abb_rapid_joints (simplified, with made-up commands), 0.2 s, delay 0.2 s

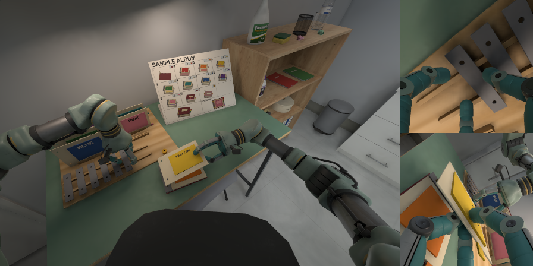R joints 51 25 -62 75 -69 87 124, 445 33 88, -42 90 -14, 74 42 52, 0, tips 0 -7 146, 10 6 147, -6 2 145. L joints 64 57 -68 112 -142 116 133, 444 310 40, 0 0 -100, -50 87 0, 45, tips 0 31 147, 26 -15 146, -27 -15 146. Torso joints 405. Base. Camera 107 5 560, 68 4 -73, 5 -100 0
T_ROB_R: MoveAbsJ [51.0,24.8,-61.7,74.9,-69.4,87.4,123.7], v10, fine, tool0;
T_ROB_R: g_MoveTo 0.3;
T_ROB_R: Set_thumb [0.0,-7.1,145.7];
T_ROB_R: Set_index [9.7,5.5,146.7];
T_ROB_R: Set_middle [-5.9,1.7,145.2];
T_ROB_L: MoveAbsJ [63.7,57.3,-67.8,112.1,-141.8,116.2,132.6], v10, fine, tool0;
T_ROB_L: g_MoveTo 44.9;
T_ROB_L: Set_thumb [0.0,30.6,146.9];
T_ROB_L: Set_index [26.2,-15.0,146.4];
T_ROB_L: Set_middle [-26.5,-15.2,146.5];
Set_torso [405.2];
Set_base [0.0,0.0,0.0];

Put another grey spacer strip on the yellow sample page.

T_ROB_R: MoveAbsJ [49.2,24.0,-61.1,74.2,-68.7,86.5,121.7], v40, fine, tool0;
T_ROB_R: g_MoveTo 18.7;
T_ROB_R: Set_thumb [0.0,11.9,133.8];
T_ROB_R: Set_index [-17.2,-10.4,126.6];
T_ROB_R: Set_middle [18.2,-10.2,126.2];
T_ROB_L: MoveAbsJ [61.8,57.0,-67.8,111.5,-142.4,114.3,133.2], v40, fine, tool0;
T_ROB_L: g_MoveTo 44.7;
T_ROB_L: Set_thumb [0.0,30.1,146.9];
T_ROB_L: Set_index [25.7,-15.5,146.4];
T_ROB_L: Set_middle [-26.1,-15.5,146.4];
Set_base [-0.1,0.0,0.0];
